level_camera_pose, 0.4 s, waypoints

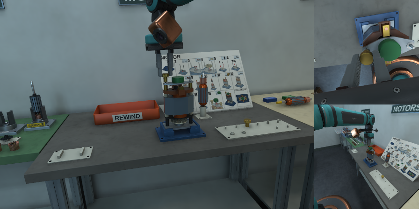R 21 89 684, 0 100 0, 97 0 23, 23. Base. Camera 313, -2 28 96, 100 6 0
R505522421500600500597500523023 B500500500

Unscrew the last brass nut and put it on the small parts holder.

R505522421500600500584500446038
